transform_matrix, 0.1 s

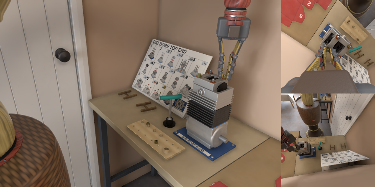R 704 -286 282, 0 0 -100, -40 92 0, 12. Base. Camera -58 -507 562, 71 54 -44, 61 -79 0
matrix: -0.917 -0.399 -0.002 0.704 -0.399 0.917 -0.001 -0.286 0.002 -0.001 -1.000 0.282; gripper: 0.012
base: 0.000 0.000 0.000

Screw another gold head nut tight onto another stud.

matrix: -0.998 0.061 -0.003 0.705 0.061 0.998 0.000 -0.284 0.003 0.000 -1.000 0.282; gripper: 0.022
